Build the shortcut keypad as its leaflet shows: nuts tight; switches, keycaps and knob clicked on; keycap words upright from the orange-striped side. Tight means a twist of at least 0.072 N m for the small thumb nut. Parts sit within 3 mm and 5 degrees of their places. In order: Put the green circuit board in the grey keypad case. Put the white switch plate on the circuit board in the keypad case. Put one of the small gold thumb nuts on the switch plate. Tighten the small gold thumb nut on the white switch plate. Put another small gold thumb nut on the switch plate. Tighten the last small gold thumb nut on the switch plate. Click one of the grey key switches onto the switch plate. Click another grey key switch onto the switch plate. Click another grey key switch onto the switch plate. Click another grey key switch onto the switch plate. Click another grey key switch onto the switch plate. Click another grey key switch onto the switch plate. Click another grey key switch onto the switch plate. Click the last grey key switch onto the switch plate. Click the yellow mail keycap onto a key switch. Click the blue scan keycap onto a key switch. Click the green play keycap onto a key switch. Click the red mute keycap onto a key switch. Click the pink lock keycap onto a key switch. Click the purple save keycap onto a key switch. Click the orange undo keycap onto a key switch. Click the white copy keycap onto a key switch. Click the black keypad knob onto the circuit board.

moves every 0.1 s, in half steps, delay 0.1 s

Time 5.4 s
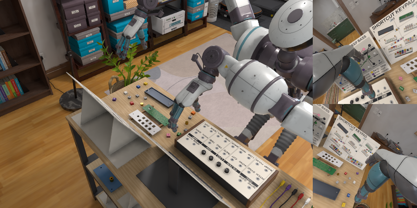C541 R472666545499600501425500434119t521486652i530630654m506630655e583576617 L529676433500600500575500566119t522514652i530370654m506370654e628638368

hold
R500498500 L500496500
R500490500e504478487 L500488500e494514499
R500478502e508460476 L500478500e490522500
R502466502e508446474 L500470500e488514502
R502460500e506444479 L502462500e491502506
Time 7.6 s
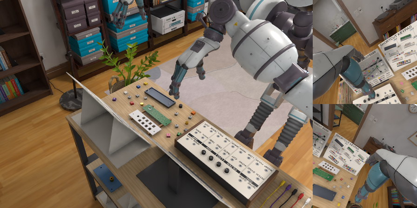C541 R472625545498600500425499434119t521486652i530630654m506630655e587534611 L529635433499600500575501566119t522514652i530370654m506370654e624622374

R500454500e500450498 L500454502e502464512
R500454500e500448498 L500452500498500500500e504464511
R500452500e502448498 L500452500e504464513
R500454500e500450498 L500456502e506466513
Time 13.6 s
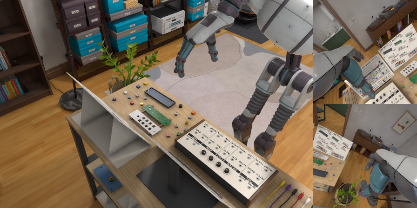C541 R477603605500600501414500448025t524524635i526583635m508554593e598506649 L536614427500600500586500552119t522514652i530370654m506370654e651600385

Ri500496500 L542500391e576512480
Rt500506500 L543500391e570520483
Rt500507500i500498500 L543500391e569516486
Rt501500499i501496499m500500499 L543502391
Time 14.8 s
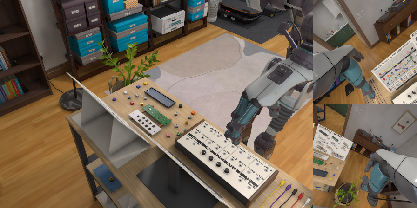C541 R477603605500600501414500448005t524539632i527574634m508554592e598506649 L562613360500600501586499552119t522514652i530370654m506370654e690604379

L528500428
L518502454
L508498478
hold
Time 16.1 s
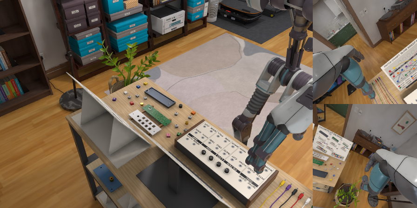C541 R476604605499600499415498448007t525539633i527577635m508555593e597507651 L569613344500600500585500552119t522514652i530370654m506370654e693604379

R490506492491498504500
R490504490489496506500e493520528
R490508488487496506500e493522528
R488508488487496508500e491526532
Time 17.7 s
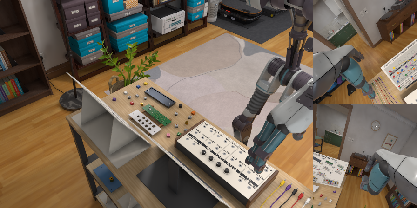C541 R462611592476588459421458455007t525539633i527577635m508555593e588537677 L569613344500600500585500552119t522514652i530370654m506370654e693604379

R476524480481508507500e476582539
R478528480483508505500e476586535
R478530480485510505500
R481540475486510502500
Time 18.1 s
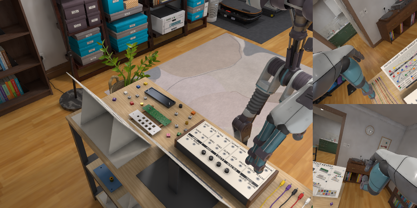C541 R456615588470581450421449465007t525539633i527577635m508555593e583553685 L569613344500600500585500552119t522514652i530370654m506370654e694604379

R481538471488510500500e471596521
R482542469489508498500
R486548466491508497500e470600512
R489554461493506495500e469606508
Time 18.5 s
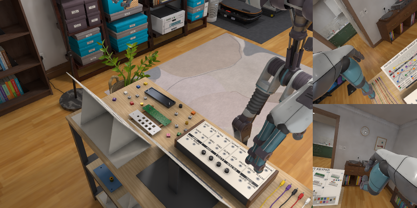C541 R452623582466577445419447475007t525539633i527577635m508555593e577571689 L569613344500600500585500552119t522514652i530370654m506370654e694604379

R492554457495504493500e467604500
R497554450498502490500e469600495
R504560444500500490500e466602490
R508556440502496489500
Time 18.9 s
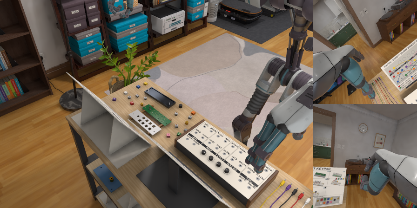C541 R451635574469576444416450479007t525539633i527577635m508555593e570592689 L569614344500600500585500552119t522514652i530370654m506370654e693604379

R508564442506494489500
R507572446512492490500
R505574446517488491500
R507578446521484492500
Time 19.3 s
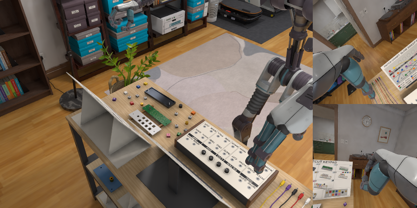C541 R453650561478582447413459472007t525539633i527577635m508555593e562617682 L569613344500600500585500552119t522514652i530370654m506370654e693604379

R511582445523480492500
R515582447525476493500e466578447
R517580446528472495500e465576443
R516580452530468497500e467570441
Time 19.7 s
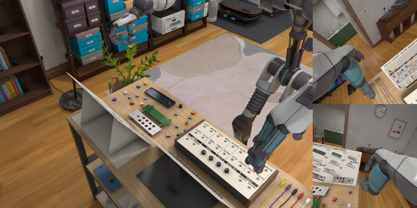C541 R456667550490591459417470454007t525539633i527577635m508555593e555633672 L569613344500600500585500552119t522514652i530370654m506370654e694604379

R517580456530464499500e467562439
R515570459529462501500e471554438
R519570460529460501500e471550438
R521564460527458501500e472544436
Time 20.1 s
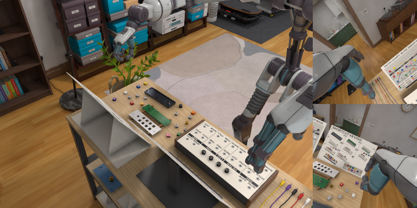C541 R459682543499597475429481432007t525539633i527577635m508555593e550643663 L569613344500600500585500552119t522514652i530370654m506370654e693604379

R527560459524456500500e472542436
R526548455520454500500e474536436
R530546454518452499500e476534435
R530538454514452501500e476528435
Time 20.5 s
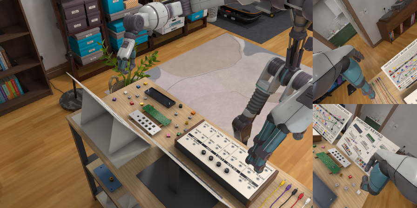C541 R464694536503600492454494411007t525539633i527577635m508555593e545651650 L569613344500600500585500552119t522514652i530370654m506370654e693604379

R530532454513452502500e479526437
R532530454510454500500e481524436
R532522454506454501500e481520438
R531516456504454501500e483516440
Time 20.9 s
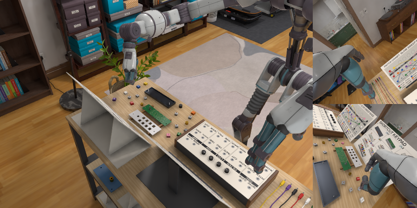C541 R472702525504600502490503400007t525539633i527577635m508555593e539658634 L569613344500600500585500552119t522514652i530370654m506370654e694604379

R531516458504456499500
R529512458502458500500
R528510461502460500500
R528506461500462500500
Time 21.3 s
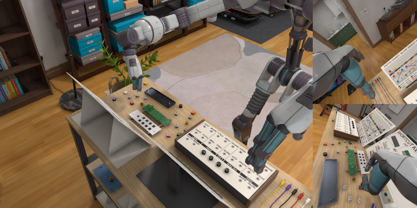C541 R478705517502600505522504402007t525539633i527577635m508555593e536660623 L569613344500600500585500552119t522514652i530370654m506370654e693604379

R526502463498464500500
R523502468498466500500
R521502470498470500500
R520500474498472500500
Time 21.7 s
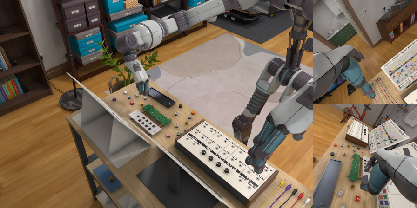C541 R483706510500600504545503411007t525539633i527577635m508555593e534661614 L569613344500600500585500552119t522514652i530370654m506370654e694604379

R516500477496476501500
R513498479498480498500
R513500481498482498500
R512500486498486500500
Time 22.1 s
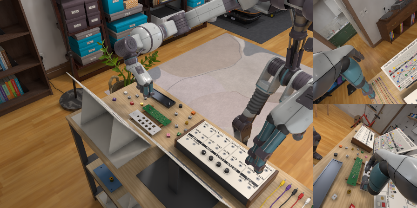C541 R485706505500600501558501419007t525539633i527577635m508555593e534661610 L569613344500600500585500552119t522514652i530370654m506370654e693604379

R508500490498490500500
R505498493500492500500
R501498496
R502500498500498500500
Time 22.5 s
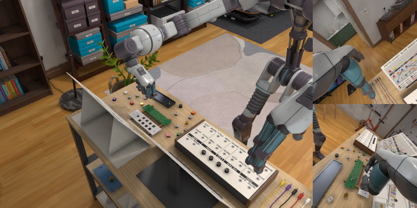C541 R487705503500600500565500424007t525539633i527577635m508555593e533661606 L569613344500600500585500552119t522514652i530370654m506370654e694604379

hold
R500500500
hold
R500504500
R500520502500502500500
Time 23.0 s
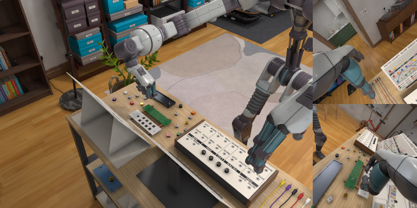C541 R488706503500600500566500425007t525539633i527577635m508555593e533661606 L569613344500600500585500552119t522514652i530370654m506370654e694604379

R501540504500504500500
R503562508500508498500
R504572509500510498500
R504562509500508500500
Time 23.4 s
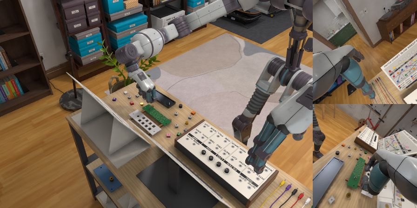C541 R488715503501600500563500422007t525539633i527577635m508555593e535664607 L569613344500600500585500552119t522514652i530370654m506370654e694604379

R501540506
R500518502498502502500
hold
hold
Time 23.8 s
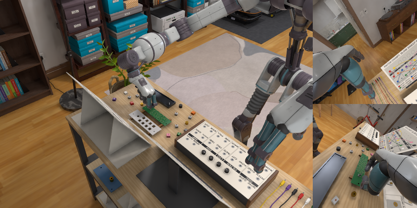C541 R488722505500600500560500420007t525539633i527577635m508555593e538668608 L569613344500600500585500552119t522514652i530370654m506370654e694604379

hold
hold
R511514502
R521528502502500500500
R519542503
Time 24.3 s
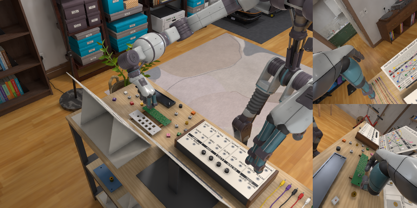C541 R489723505500600500560500420007t525539633i527577635m508555593e538668609 L569613344500600500585500552119t522514652i530370654m506370654e694604379

R508542501
R502536502
R500524500
R498510500
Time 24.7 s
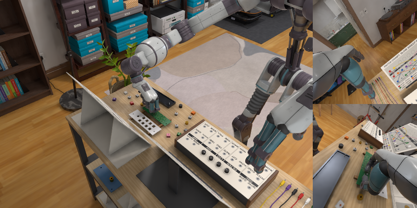C541 R492731505500600501560500420007t525539633i527577635m508555593e540672609 L569613344500600500585500552119t522514652i530370654m506370654e694604379

hold
Rt499500500i499501501
Ri499501502
R498506500
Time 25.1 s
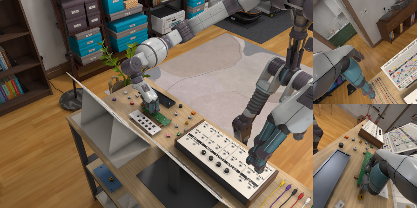C541 R491732505500600500560500420006t524539633i527577634m508555593e540672609 L569613344500600500585500552119t522514652i530370654m506370654e694604379

R498502500
R498498500
Ri499502502
Ri499502502
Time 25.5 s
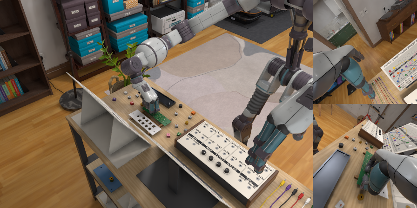C541 R491731505500600501560500420006t524539633i526577635m508554593e540672609 L569613344500600500585500552119t522514652i530370654m506370654e693604379

hold
R500500500
hold
Rt500503500i500497500
Rt501505500i501494499
hold
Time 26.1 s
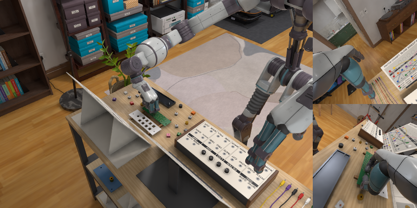C541 R491731505500600501560500420003t524541633i526575636m508554593e540672609 L569613344500600500585500552119t522514652i530370654m506370654e694604379

Rt500499500i501495500
Ri501495500
hold
Ri500495500
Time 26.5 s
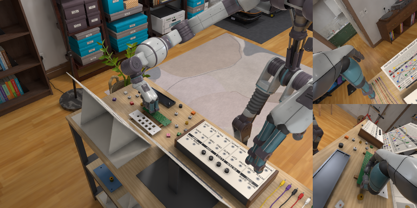C541 R491731505500600501560500420000t524541633i528568635m508554593e540672609 L569613344500600500585500552119t522514652i530370654m506370654e694604379

Rt500504499i500497499m500500499
Rt501509497i501494496m500500496
Rt502513495i502492494
R500496500m500500496
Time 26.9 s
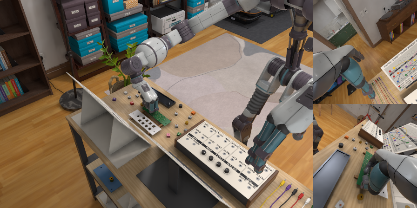C541 R491731505500600501560500420000t524542633i528568636m509555590e540672609 L569613344500600500585500552119t522514652i530370654m506370654e694604379

R500488502i502490494m500500496
R501480504m500500496
R503472508m500500496
R503474508m500500496
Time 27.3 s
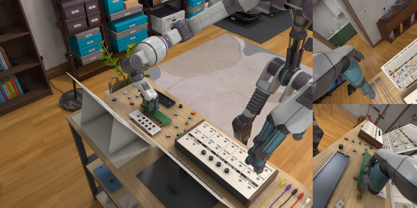C541 R491728505500600501560501420000t524543633i528568636m509555586e540671610 L569613344500600500585500552119t522514652i530370654m506370654e694604379

R503486506500500498500
Rm500500496
hold
hold
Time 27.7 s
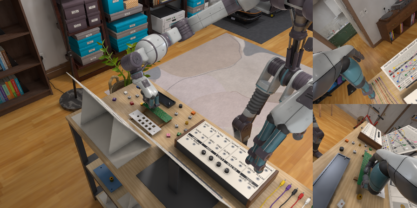C541 R492726506501600500560500420000t524543633i528568636m509555581e540670611 L569613344500600500585500552119t522514652i530370654m506370654e694604379

R498490513m500501498
R495480531498500500500
R489472561496498501500
R485476586494498499500
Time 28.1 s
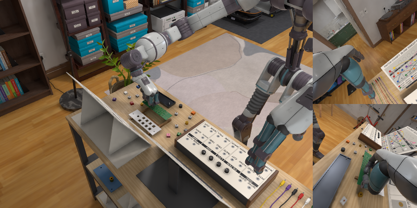C541 R491723510500600500560500420000t524543633i528568636m509556579e540670614 L569613344500600500585500552119t522514652i530370654m506370654e694604379

R484486590491498497500
R486500582
R490508557496500499500
R494508536
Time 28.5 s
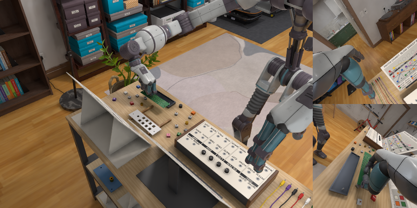C541 R488721528501600494561495421000t524543633i528568636m509556579e543667629 L569613344500600500585500552119t522514652i530370654m506370654e694604379

R499508516
hold
hold
hold
hold
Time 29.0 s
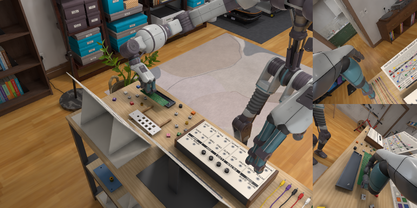C541 R488722530501600494561495421000t524543633i528568636m509556579e544667631 L569613344500600500585500552119t522514652i530370654m506370654e694604379

R505502507
R511504516e504494522
R519506525
R524508532
R526508534500500498500
